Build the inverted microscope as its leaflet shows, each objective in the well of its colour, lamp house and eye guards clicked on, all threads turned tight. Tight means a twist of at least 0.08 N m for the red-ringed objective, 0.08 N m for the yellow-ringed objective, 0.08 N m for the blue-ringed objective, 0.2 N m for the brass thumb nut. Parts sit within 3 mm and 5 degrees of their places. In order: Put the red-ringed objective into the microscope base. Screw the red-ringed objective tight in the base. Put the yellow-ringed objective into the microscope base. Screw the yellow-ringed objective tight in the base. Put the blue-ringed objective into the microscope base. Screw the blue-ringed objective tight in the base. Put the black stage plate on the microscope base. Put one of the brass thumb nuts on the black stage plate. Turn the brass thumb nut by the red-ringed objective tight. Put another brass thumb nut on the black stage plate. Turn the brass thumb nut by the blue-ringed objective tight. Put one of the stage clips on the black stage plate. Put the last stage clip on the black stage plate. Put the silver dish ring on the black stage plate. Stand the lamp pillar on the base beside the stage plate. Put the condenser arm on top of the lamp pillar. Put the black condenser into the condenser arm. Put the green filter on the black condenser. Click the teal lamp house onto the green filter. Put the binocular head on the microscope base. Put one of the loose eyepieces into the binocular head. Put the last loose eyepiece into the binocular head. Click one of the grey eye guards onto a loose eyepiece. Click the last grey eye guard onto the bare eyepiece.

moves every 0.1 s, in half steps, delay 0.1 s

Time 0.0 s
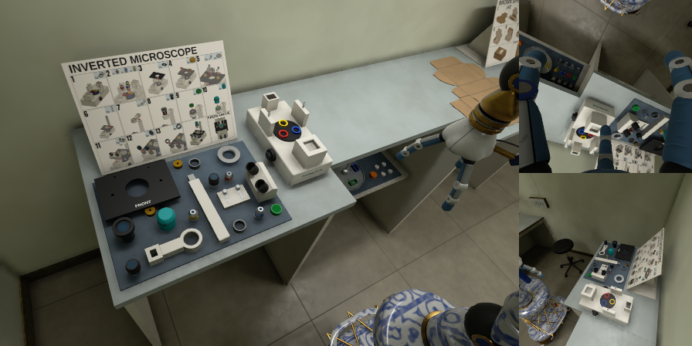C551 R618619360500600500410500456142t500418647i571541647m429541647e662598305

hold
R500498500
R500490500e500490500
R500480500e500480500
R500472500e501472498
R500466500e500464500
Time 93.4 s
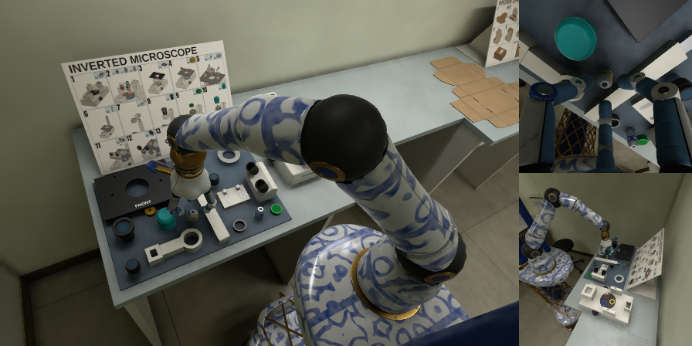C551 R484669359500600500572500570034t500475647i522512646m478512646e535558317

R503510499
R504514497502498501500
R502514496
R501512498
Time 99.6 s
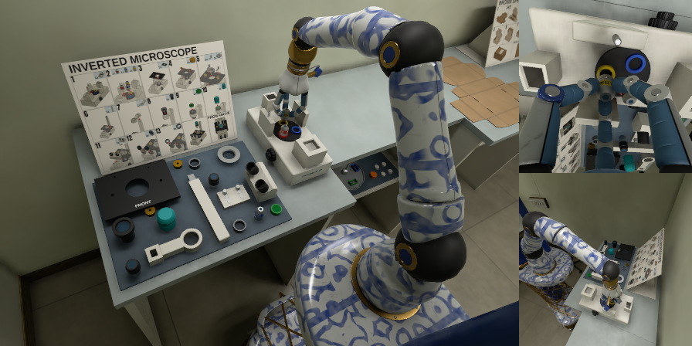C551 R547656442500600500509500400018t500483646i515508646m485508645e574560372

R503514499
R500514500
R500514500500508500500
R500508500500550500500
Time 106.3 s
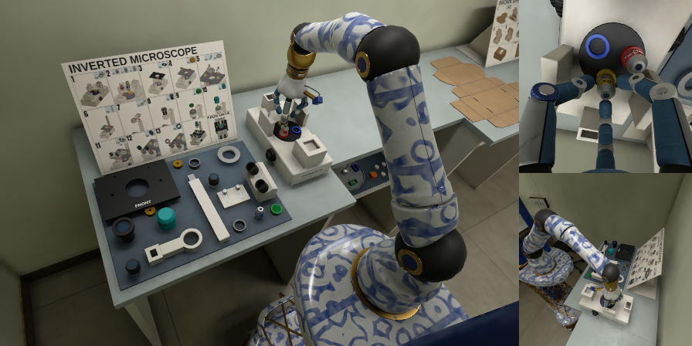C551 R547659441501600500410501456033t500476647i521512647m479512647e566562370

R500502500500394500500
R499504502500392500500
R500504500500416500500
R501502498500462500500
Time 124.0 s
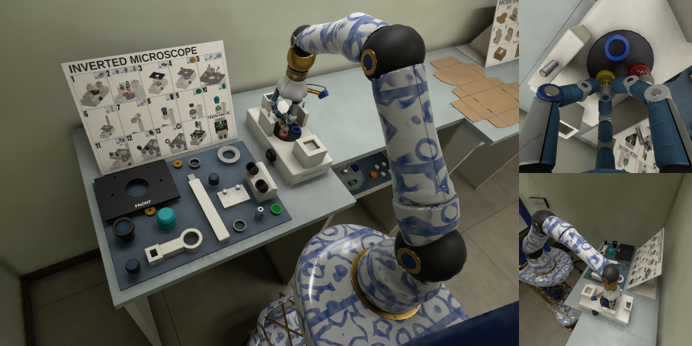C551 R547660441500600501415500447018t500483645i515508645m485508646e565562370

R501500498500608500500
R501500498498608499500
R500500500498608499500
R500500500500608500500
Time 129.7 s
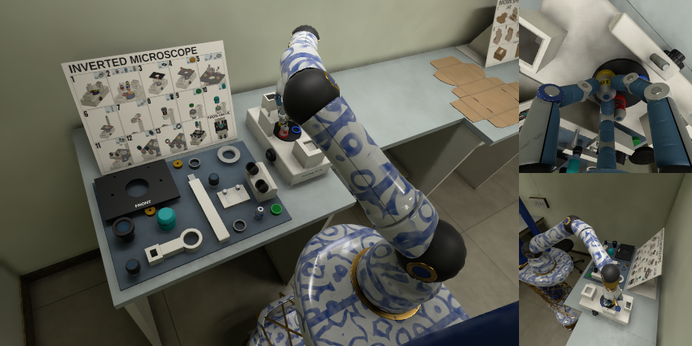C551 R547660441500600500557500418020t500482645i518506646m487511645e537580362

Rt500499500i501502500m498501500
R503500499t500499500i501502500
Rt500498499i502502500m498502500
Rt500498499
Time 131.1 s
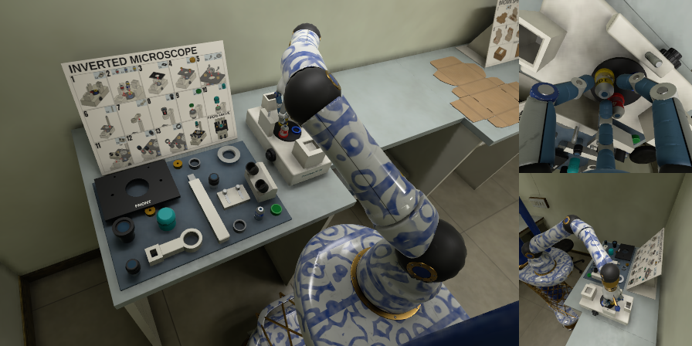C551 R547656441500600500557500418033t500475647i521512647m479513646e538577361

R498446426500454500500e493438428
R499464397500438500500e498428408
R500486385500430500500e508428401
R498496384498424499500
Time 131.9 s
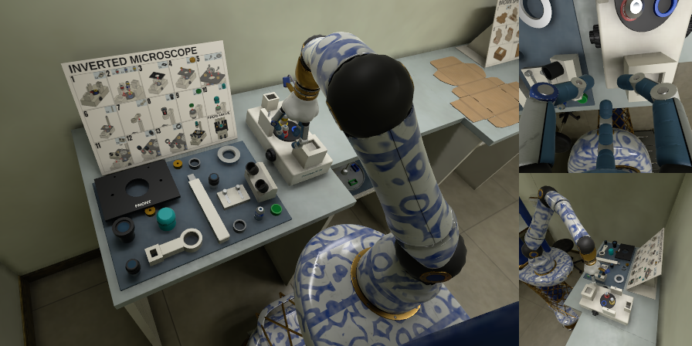C551 R545647399500600501600500500033t500475647i522513647m479513646e548548323

R472500402496422498500
R460502403498422499500e555468446
R450506405498424499500e548476456
R446524410498426499500e531486473
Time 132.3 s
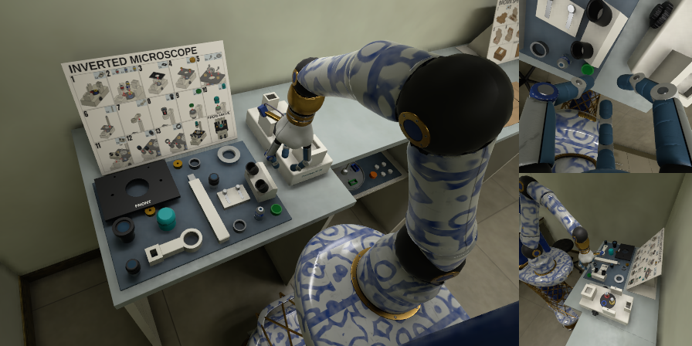C551 R538647378500600501583500556033t500475647i522513647m479513646e561540311

R450544420500428500500e507498486
R467566449500440500500
R486580478497454501500
R497570496497472501500
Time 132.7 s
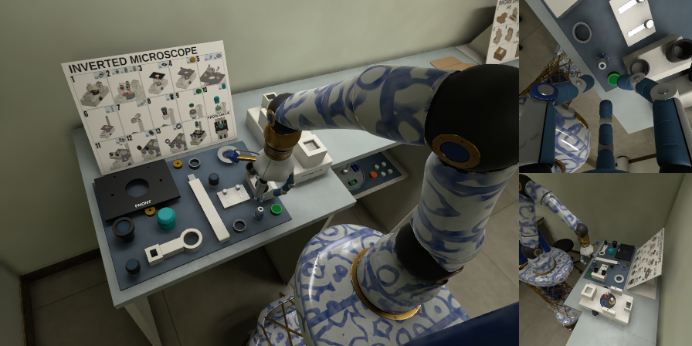C551 R529659363501600501546499589033t500475647i522513647m479513646e556542311

R502550501499488502500
R502524501
R502506501
hold
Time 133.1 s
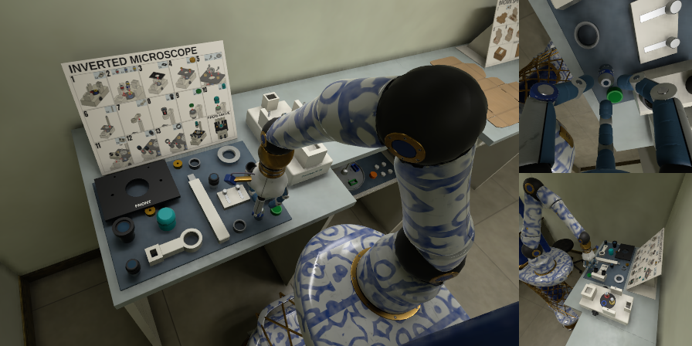C551 R529668363500600500537500593033t500475647i522513647m479513646e552545314

hold
R499508502
R499518502
R497518501
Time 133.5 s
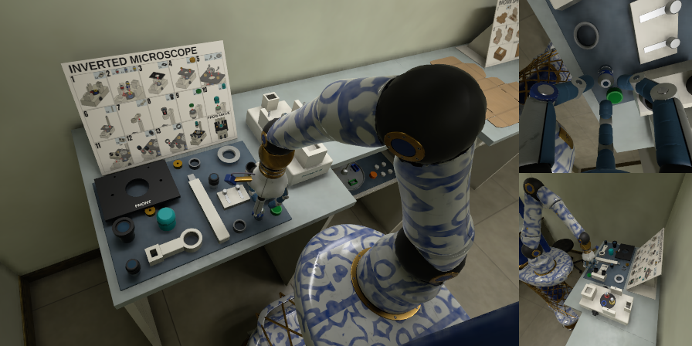C551 R528669363500600500537500593033t500475647i522513647m479513646e550546315

R500516500
R500516500
R500518500
R500514500
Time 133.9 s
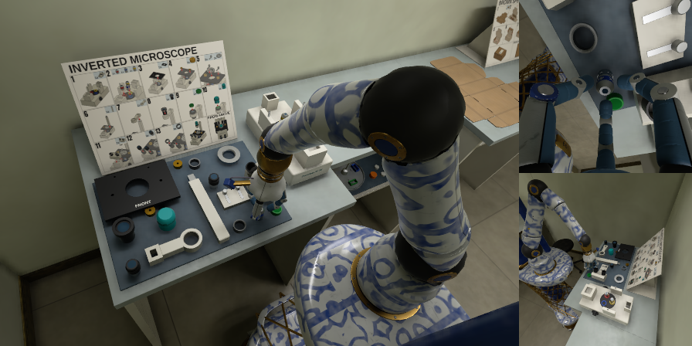C551 R528673363500600500537500593033t500475647i522513647m479513646e548547316

R500508500
hold
hold
hold
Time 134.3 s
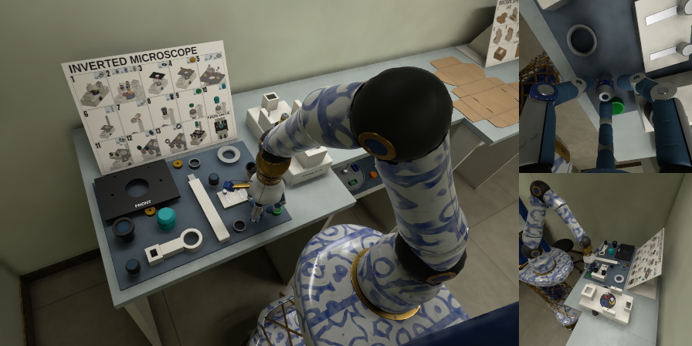C551 R528675363500600500537500593033t500475647i522513647m479513646e547548317

Rt500506500i495497500m504497500
Rt500511500i490494500m509494500
Rt500503499i496498499m503498499
Rt500507497i490494496m510494496
Rt500511494i486492491m515491491
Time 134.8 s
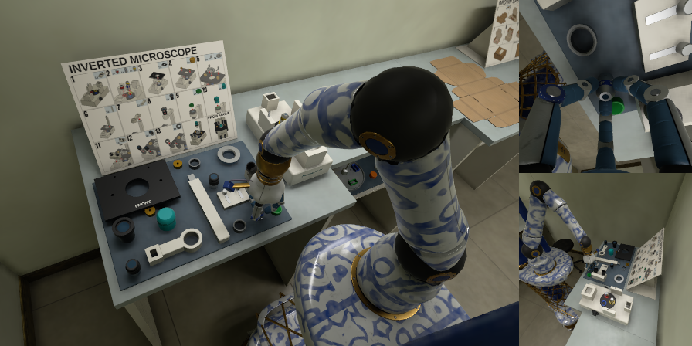C551 R528675363500600500537500593021t500481646i516509646m483510646e547548317

Rt500515493i483490490m518489490
R500496500
R500492500
R501478498t500509496i490494495m511493494
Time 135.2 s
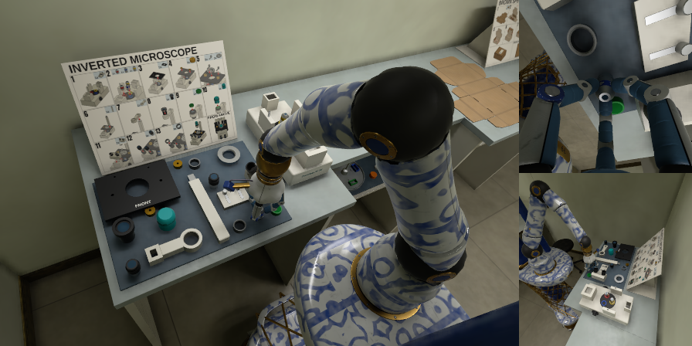C551 R528674363500600500537500593018t500483646i514508645m485509646e547548316

R501454498
R503426508500488500500
R506400525500472500500i489494494m512492494e568464488
R511398552500452500500t500511495i487493493m514491492e563470508
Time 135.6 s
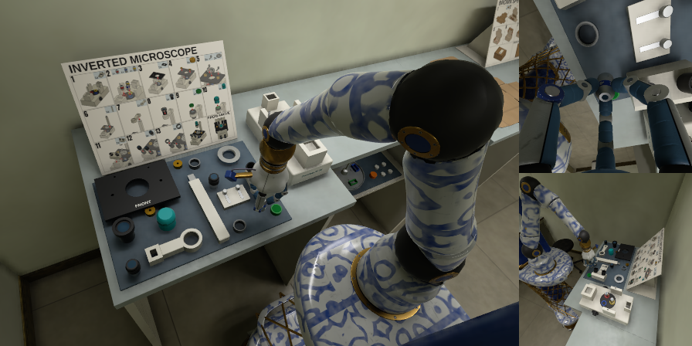C551 R529659366499600500528500596019t500483646i515508646m485509646e559541313

R515416578500434500500t500513494i485492492m515490491e538484532
R517434597501424498500i484491491m516489490
R519444598501420498500
R520450592500418500500i485491491
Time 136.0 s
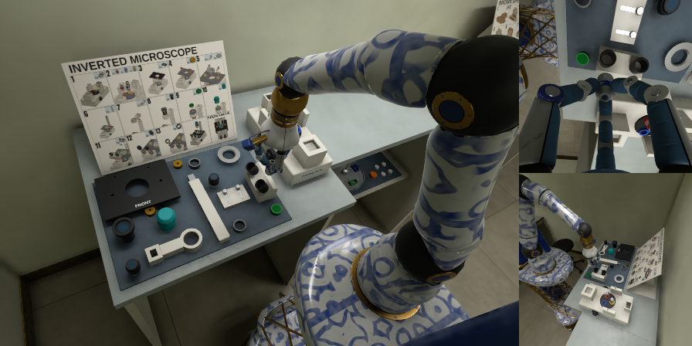C551 R533643385500600500473500596018t500483646i514508645m485509646e564539322

R521456590500418500500
R525466590503420499500
R530476590502420501500
R536488591502418501500
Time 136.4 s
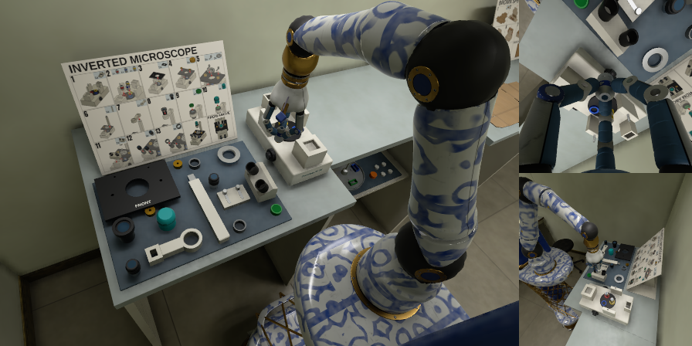C551 R539635405500600500422500562018t500483646i514508645m485509646e563542333

R542502592502418501500e489526564
R550520591502420501500
R559534590502420501500
R558548581502426501500
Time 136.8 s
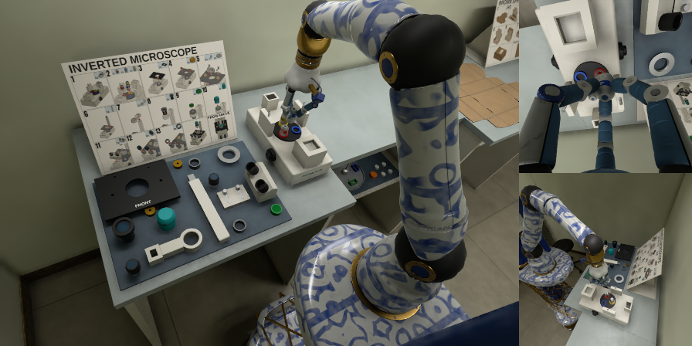C551 R550639425500600499400500505018t500483646i514508645m485509646e562548350

R547562565502436501500
R528564543503454499500
R512556517503474499500
R502538501
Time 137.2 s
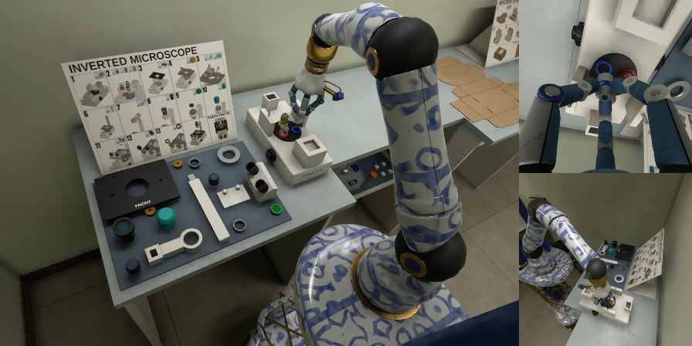C551 R557652435500600499405500469018t500483646i514508645m485509646e564555361

R501516498502498501500
hold
hold
hold
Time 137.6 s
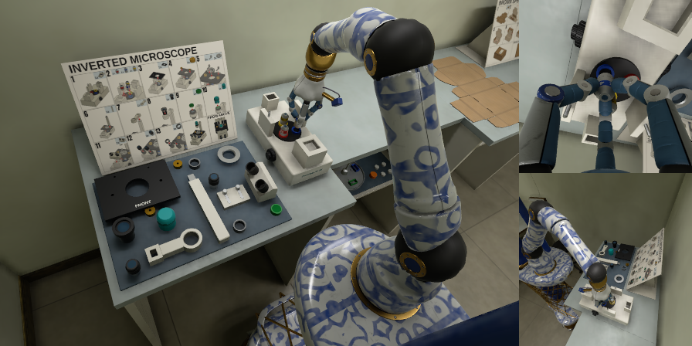C551 R557654435500600500405499469018t500483646i514508645m485509646e564556362

Rt500513493i486491492m516489490
R500500500
R500504500503500499500
R498508499504500497500
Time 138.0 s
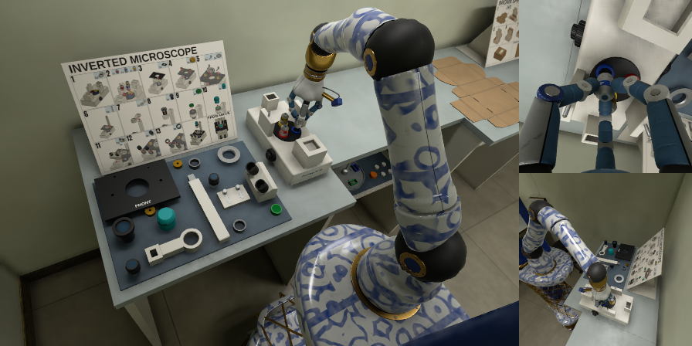C551 R557655435500600501405500469018t500483646i514508645m485509646e564556362

R499510497
R501514498
R502516501
R500514500500508500500
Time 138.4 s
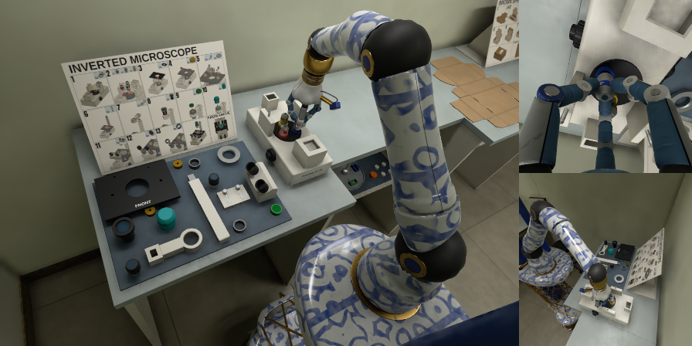C551 R557658435501600501405501469018t500483645i514508645m485509646e563557362

R500508500500546500500e479510497
R500502500502588501500e469512492
R500502500502606501500
R500502500499602502500
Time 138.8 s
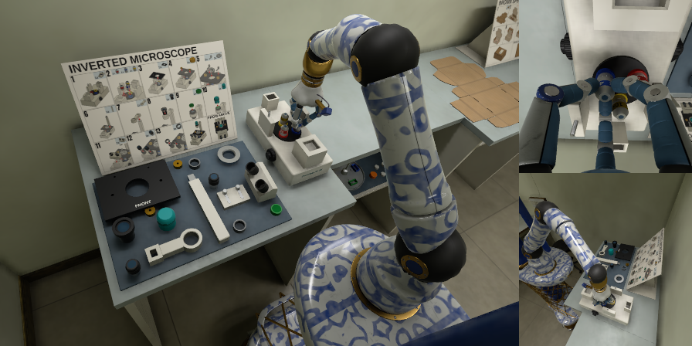C551 R557658435501600502403501523018t500483645i514508645m485509645e558559361

R500502500500564500500
R500502500500524500500
hold
R500502500500500500500m515488490
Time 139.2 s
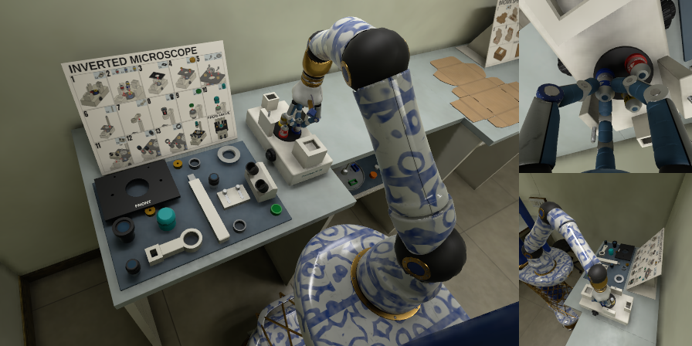C551 R557658435501600502413500550018t500483645i514508645m485509645e556560361

Rt500510495i489493494m512491493
Rt500504498i496498498m504497498
Rt500499500i501500500m500501500
Rt500499500i501501500m499501500
Rt500498500i502501500m499501500
Rt500498500m498501500
hold
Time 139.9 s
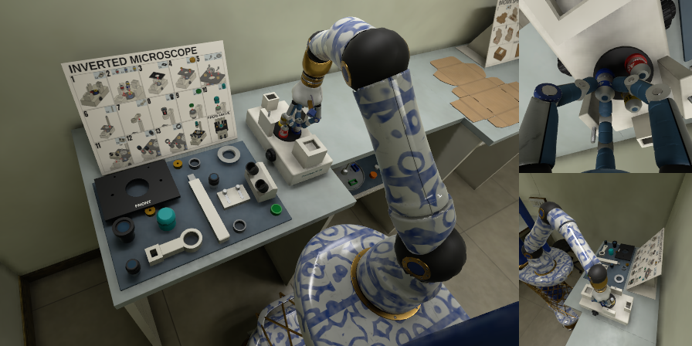C551 R557659435501600502413500550024t500480646i517509646m483510646e556560361

hold
R500498500t500499500i502502500
R500482500t500498501i503502501m499501501
R501466498i503502501m498501501
R501474498
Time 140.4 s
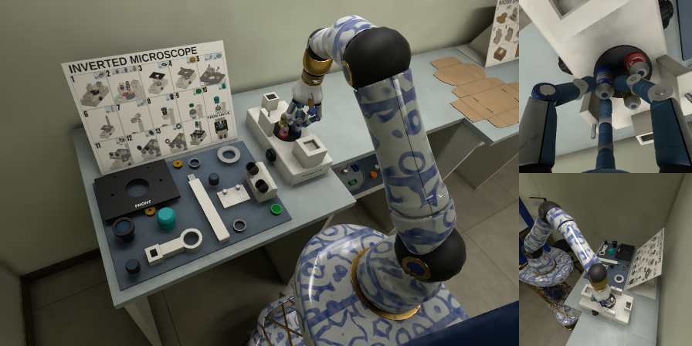C551 R557655435501600502413500550028t500478646i519511646m481511646e557558359

hold
Rt500499500i501501500
R500500500
R500498500500494500500t500503500i498499500m502499500
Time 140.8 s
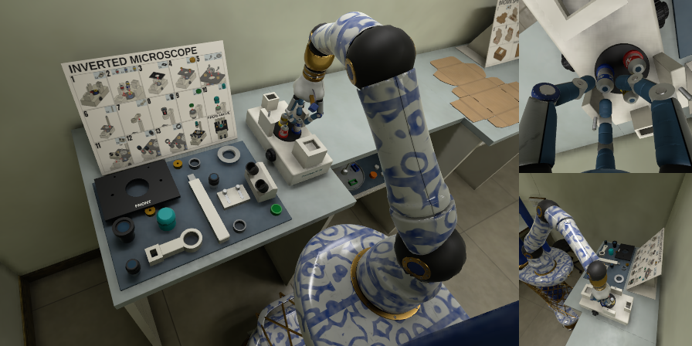C551 R557654435501600502413500550030t500477646i520511646m480512647e557558359

R500500500500458500500t500505500i496498500m504497500
R502500501498422499500e515494505
R502498501498406499500t500505500i496498500m504497500
R500498500498404499500t500505500i496498500m505498500
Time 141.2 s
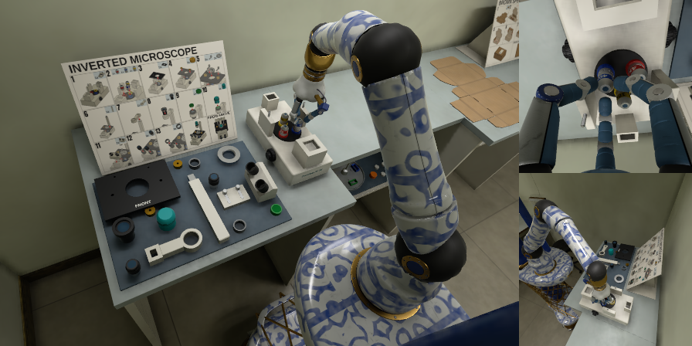C551 R557654435501600501400501502021t500482646i517510646m484509647e560557360

R500498500500404500500i496498500m504498500
R500498500500402500500t500504499i495497498m506497498
R500498500498402499500t500514493i482490490m518490489e522494506
R500498500498404499500t500502499i497498498m504498498
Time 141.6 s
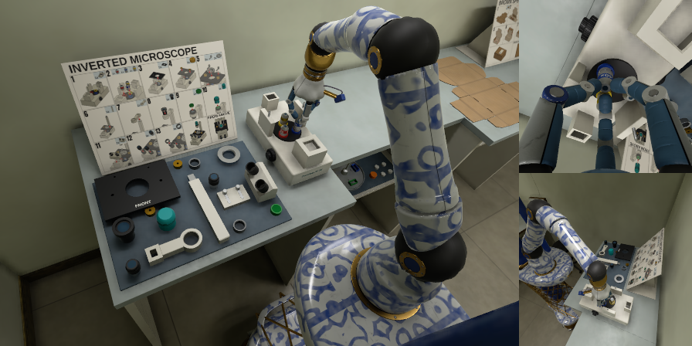C551 R557654435501600501420501441011t500487646i512507646m489507646e565555361

R500498500499404502500t500497501i502501502m497502502
R502498501499410502500t500494503
R500498500500446500500
R497498501500482500500m498501501
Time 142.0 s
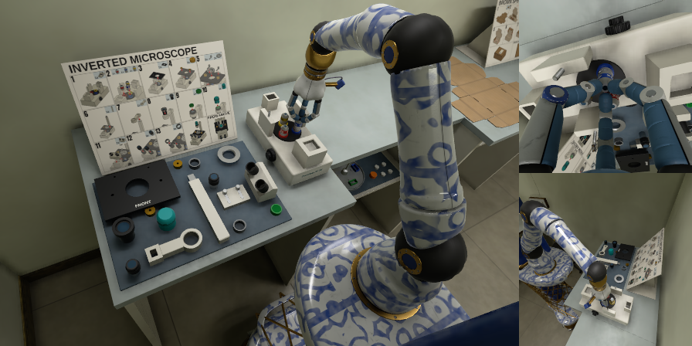C551 R557653435500600500477500403010t500486646i511506646m489506646e571554363

hold
hold
R503506499
R503512499e491504500
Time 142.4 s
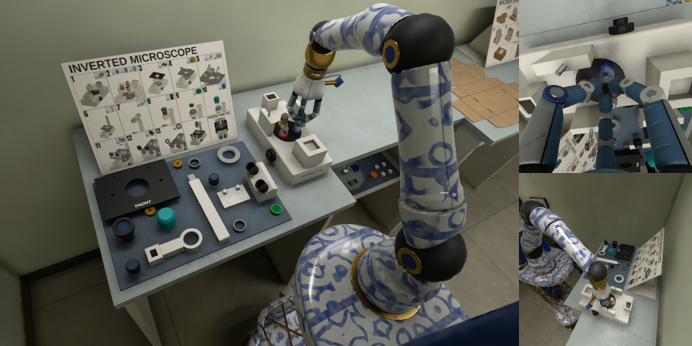C551 R557654435500600500478500402011t500486647i512506646m489507646e571554364

R503514499
R502512501501508498500
R502510501501546498500
R500510500500588500500
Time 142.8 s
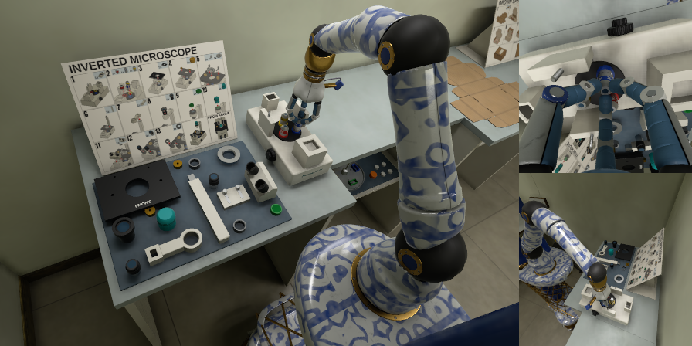C551 R557655435501600501463501407012t500486646i512506646m488508646e569555363

R501508498500608500500
R501508498500612500500i500501500
R500508500500612500500i500501501e465514494
R502508501498612499500t500501500e462516495
